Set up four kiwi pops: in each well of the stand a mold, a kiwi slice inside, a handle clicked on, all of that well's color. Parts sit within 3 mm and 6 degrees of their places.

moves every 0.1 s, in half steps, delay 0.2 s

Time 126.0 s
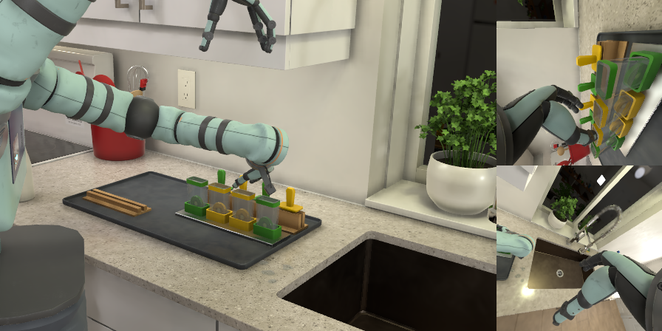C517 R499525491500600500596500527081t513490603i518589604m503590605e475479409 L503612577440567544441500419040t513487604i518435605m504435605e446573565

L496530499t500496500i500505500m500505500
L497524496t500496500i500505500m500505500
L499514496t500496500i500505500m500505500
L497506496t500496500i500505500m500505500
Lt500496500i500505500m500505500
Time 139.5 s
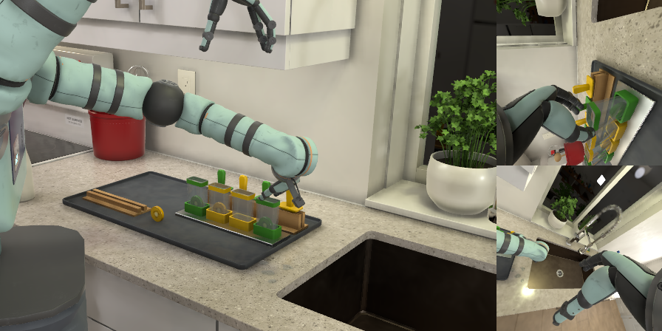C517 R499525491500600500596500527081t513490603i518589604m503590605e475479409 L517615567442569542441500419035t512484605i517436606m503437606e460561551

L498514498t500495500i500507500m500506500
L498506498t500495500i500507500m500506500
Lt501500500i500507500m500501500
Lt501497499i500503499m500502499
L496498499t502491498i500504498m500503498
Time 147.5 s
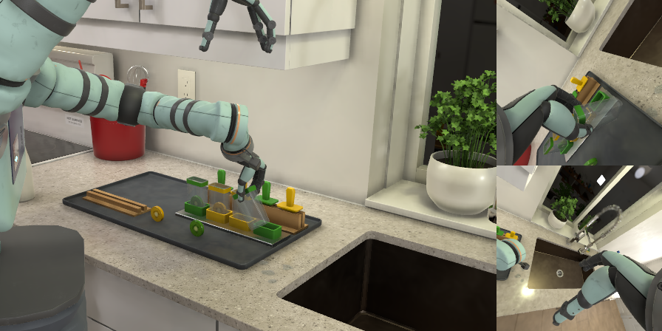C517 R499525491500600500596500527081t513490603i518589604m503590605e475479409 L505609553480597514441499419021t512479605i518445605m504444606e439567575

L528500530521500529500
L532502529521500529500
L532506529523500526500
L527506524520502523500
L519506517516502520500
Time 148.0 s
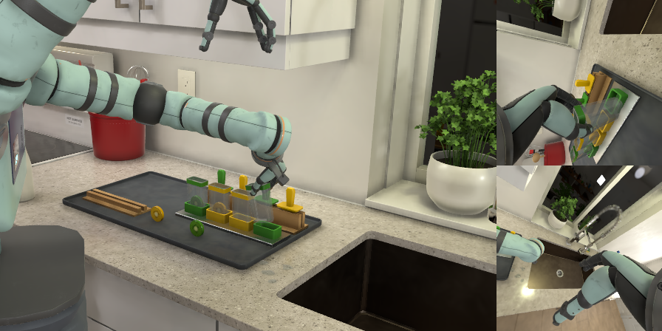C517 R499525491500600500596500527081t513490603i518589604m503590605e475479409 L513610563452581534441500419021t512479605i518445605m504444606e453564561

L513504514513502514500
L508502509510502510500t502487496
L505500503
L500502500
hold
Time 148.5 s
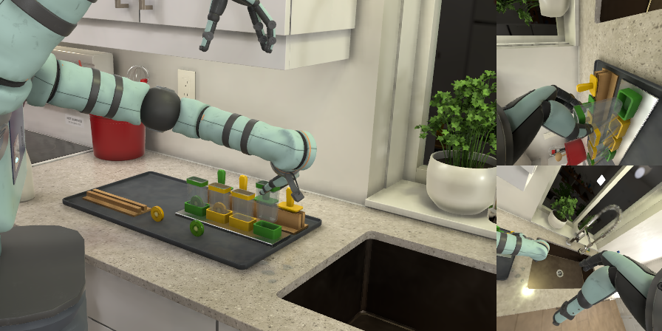C517 R499525491500600500596500527081t513490603i518589604m503590605e474479409 L517611567442569543441500420021t512479605i518445605m504444606e458564553

L496500499
hold
hold
hold
L498500498
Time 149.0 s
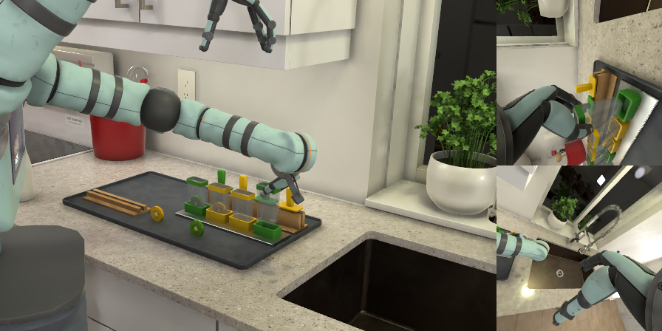C517 R499525491500600500596500527081t513490603i518589604m503590605e475479409 L517612567442570543440500420021t512479604i518445605m504444606e458565552

L498508498
L497518496
L497524496
L496524499
L496522499
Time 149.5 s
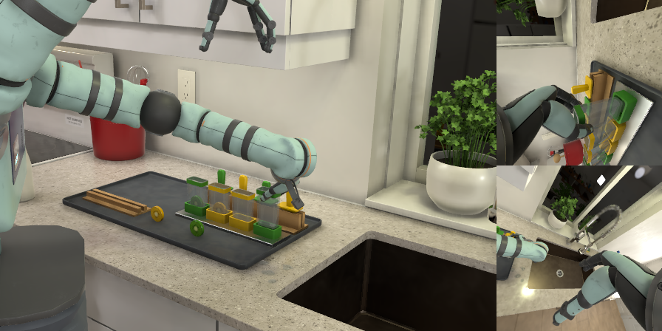C517 R499525491500600500596500527081t513490603i518589604m503590605e475479409 L517616567442570543440500420021t512479604i518445605m504444606e459566550

L498514498
L498508498
hold
hold
hold
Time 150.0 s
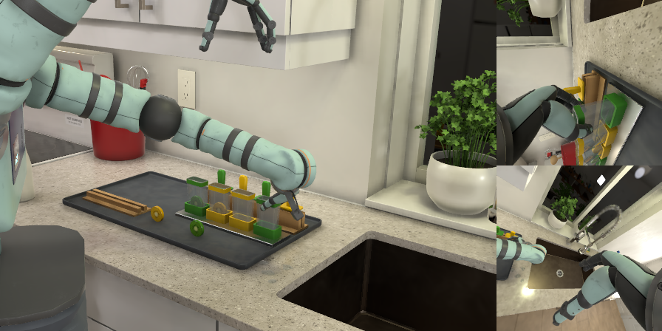C517 R499525491500600500596500527081t513490603i518589604m503590605e474479409 L517620567442570543440500420021t512479604i518445605m504444606e459568549

hold
L496498499t501493499i500504499m500503499
L496494499t501500500i500500501m500501500
L496492499t500501500i500499500m500499500
L496490499t500501500i500499500m500498500
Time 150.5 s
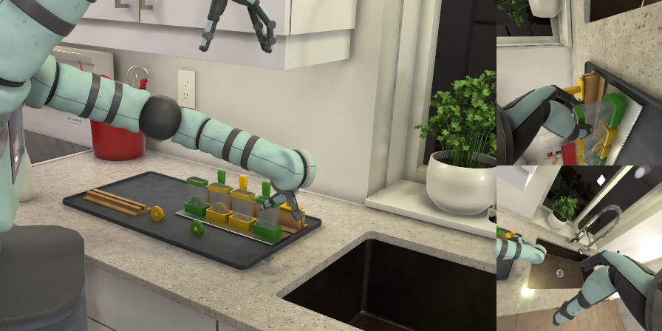C517 R499525491500600500596500527081t513490603i518589604m503590605e475479409 L517620567442570543440500420022t512479604i518445606m504444606e459568549

L496482499t500502500i500498500m500497500
L498472498t500502500i500497500m500497500
L498464498t500508500i500491500m500491500
L496462499t500509500i500489499m500490499
L496466499t500507500
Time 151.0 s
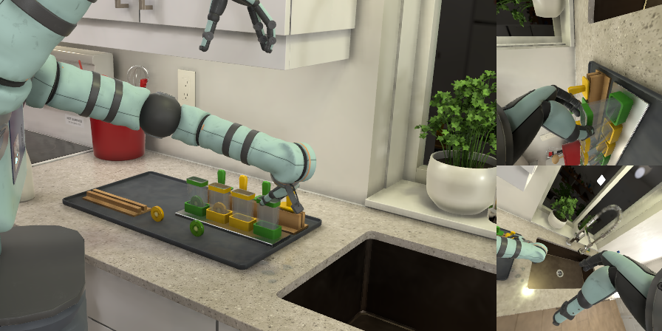C517 R499525491500600500596500527081t513490603i518589604m503590605e474479409 L517615567443570543440500420031t512483605i518440606m504439606e458566551

L498472498
L498482498
L498490498
hold
hold
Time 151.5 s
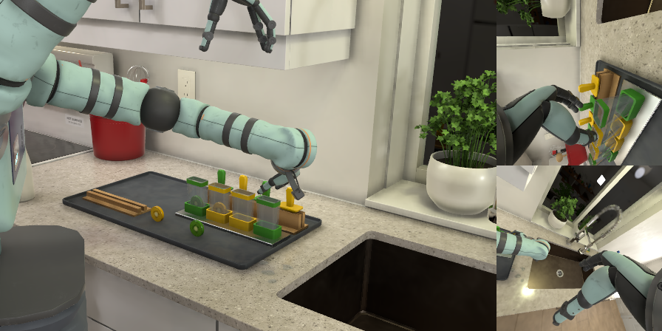C517 R499525491500600500596500527081t513490603i518589604m503590605e475479409 L517610567442570543440500420046t512490605i518431605m504431605e458564553

hold
hold
L496496499
L494496499
hold
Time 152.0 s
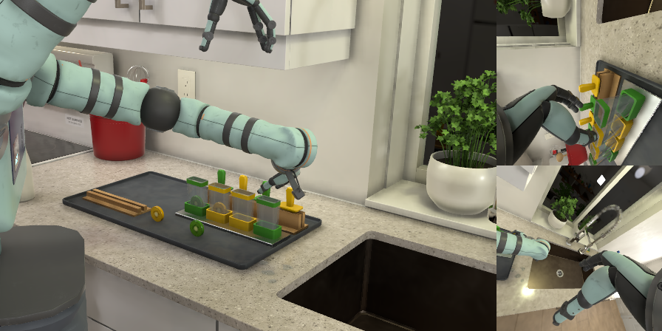C517 R499525491500600500596500527081t513490603i518589604m503590605e475479409 L517610567442570543440500420046t512490605i518431605m504431605e458564553

hold
hold
Li500499500m500501500
Lt501505500i499494501m500509498
Lt501512501i497487501m500524484
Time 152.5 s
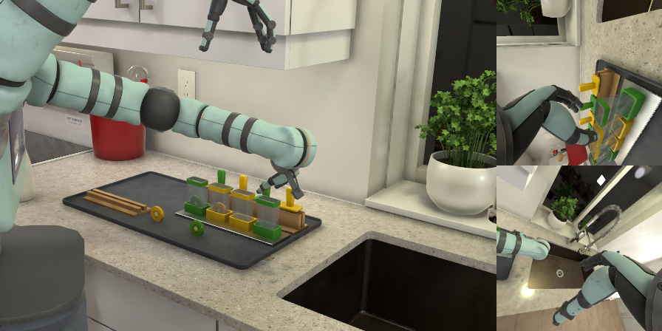C517 R499525491500600500596500527081t513490603i518589604m503590605e475479409 L517610567442570543440500420046t512490605i518431605m504431605e458564553

Lt501517499i496483499m501529468
Lt500515498i496487498m502520464
Lm501508475
hold
Lm500501496
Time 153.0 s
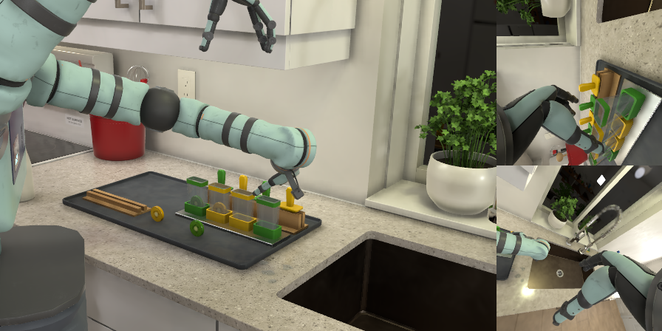C517 R499525491500600500596500527081t513490603i518589604m503590605e475479409 L517610567442570543440500420058t513508604i513412604m505462570e458564553

hold
hold
L487492498497500496500t500493501i500502501
L475486498494500489500t500488501i500508501
L464482500489500484500t500485501i500512501e468484559
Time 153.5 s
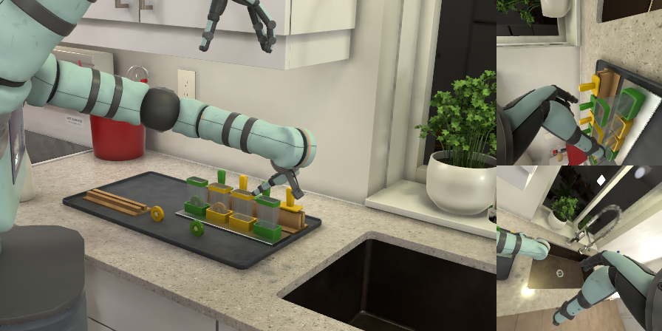C517 R499525490500600500596500527081t513490603i518589604m503590605e475479409 L516609567443571542440500420058t513509604i513413604m505464563e457565555

L453480500486500480500t500487500i500512500e463468567
L443482500484500476500t500488500i500511500e452460573
L435488499481500473500t500486500i500511500e438466576
L431496498479500471500t500487500i500511500
L431502500479498471500t500490500i500511500
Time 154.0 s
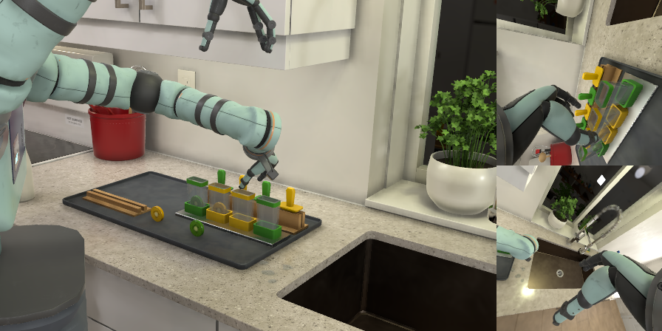C517 R499525491500600500596500527081t513490603i518589604m503590605e475479409 L503606567461586532440502420028t513488605i513431606m505464563e444557574

L431506500479498471500t500499499i500504499m500500499
L431516500479500471500t500494499i500508499m500500498
L433526500479500471500t500498500i500503500m500499500e403522537
L435536499481500471500t500498500i500503500
L445546500485500474500t500501500m500500501
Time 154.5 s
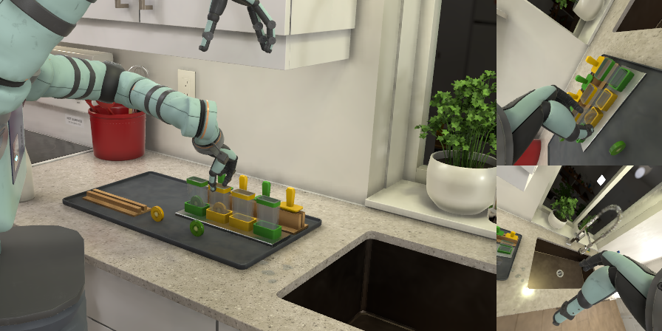C517 R499525491500600500596500527081t513490603i518589604m503590605e475479409 L487610567485598515440503420012t513478604i513443605m505464561e425557587

L459550497489502482500t500498500i500503500
L477544496492502491500t501493499i501507499m500500498
L489532498497500496500t500499500i500501500m500500499
L495518497t499502500i499497500m500500501
L498506498t499504501
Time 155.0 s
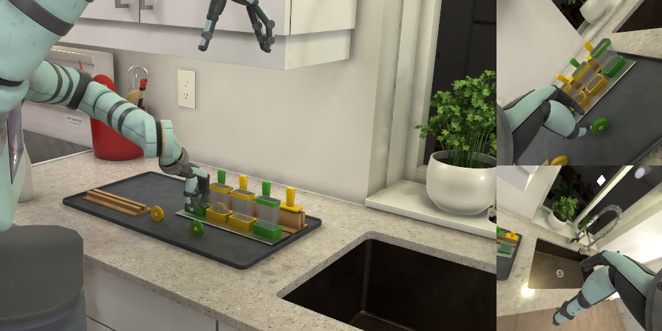C517 R499525491500600500596500527081t513490603i518589604m503590605e475479409 L476624567503600504440505420006t513474604i514448605m505463561e404563592

Lm500500501
hold
hold
hold
hold
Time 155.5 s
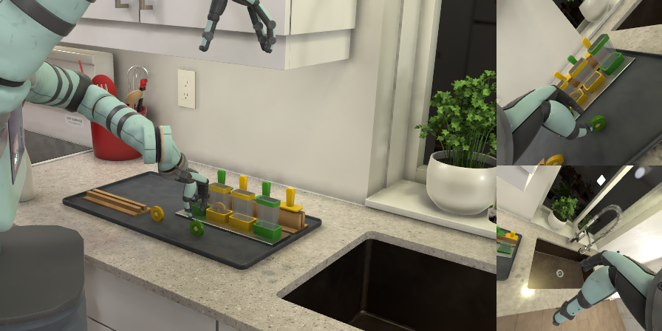C517 R499525491500600500596500527081t513490603i518589604m503590605e475479409 L476625567503600504440505420012t512478605i513444605m505463563e404564592

hold
hold
L501496496
hold
hold
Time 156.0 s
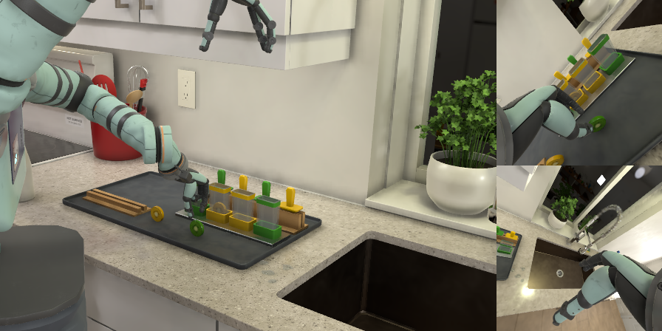C517 R499525491500600500596500527081t513490603i518589604m503590605e475479409 L476625567503600504440505420012t512478605i513444605m505463563e404564591

hold
L500510498500490500500t500494500i500504500
L500522498498484500500
L500528498500490500500t500494500i500504500
L500530498t500495500i500504500
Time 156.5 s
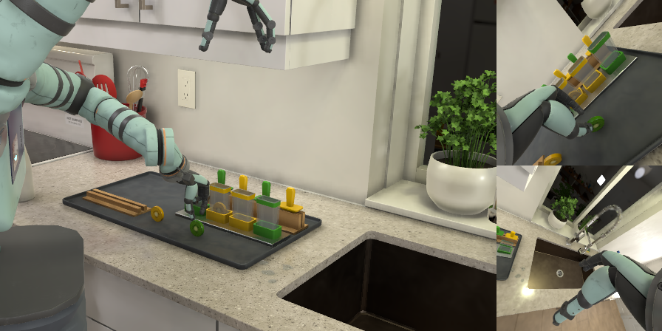C517 R499525491500600500596500527081t513490603i518589604m503590605e475479409 L477628567502600503445504416007t513474605i513446605m505463563e406567590

L500522498t500495500i500504500
L497512496i500504500
L498504498t500498499i500501500
L498500498t500498499i500501499m500500499
Li500502499
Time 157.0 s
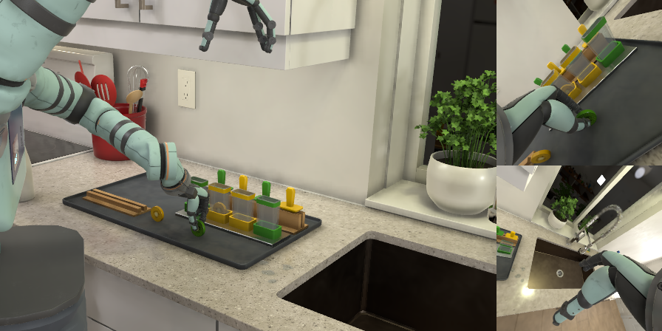C517 R499525491500600500596500527081t513490603i518589604m503590605e475479409 L477633567502600504447505416000t513469605i513451605m505463563e406570589

L500498498i500502500m500500498
hold
hold
hold
L497482496
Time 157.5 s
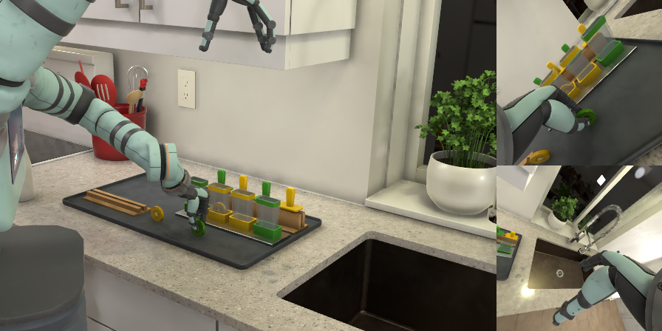C517 R499525491500600500596500527081t513490603i518589604m503590605e475479409 L477634567502600504447505416000t513468604i513451606m505463561e406570589

L500466498
L510452498
L522442496
L542436499500502500500e533472502
L561434499
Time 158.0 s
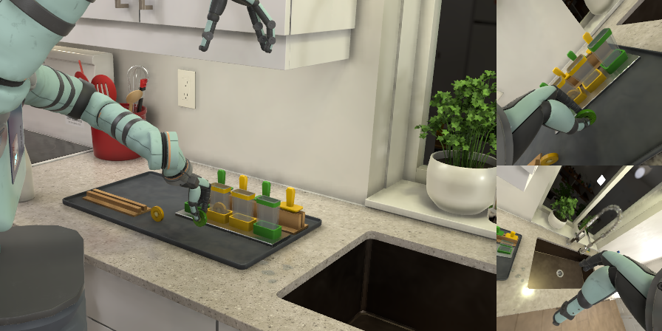C517 R499525491500600500596500527081t513490603i518589604m503590605e475479409 L479626567503600504447505416000t513468604i513451606m505463561e406568590

L573440499500504500500
L579448498
L581454498500504498500
L581460498500506498500
L573470499
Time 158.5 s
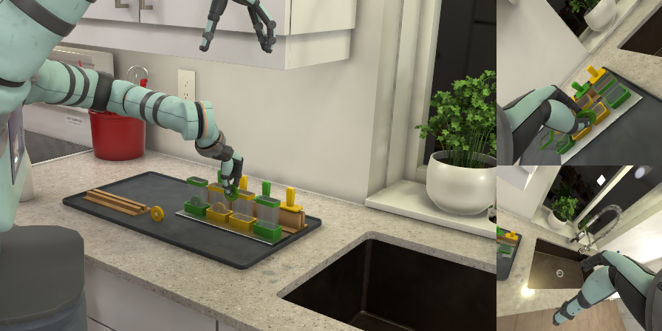C517 R499525491500600500596500527081t513490603i518589604m503590605e475479409 L498611567502600503444504417000t513468604i513451606m505463561e419563588

L561482499502502500500
L544494498502502500500
L530500497502502498500
L514502498
L504500497
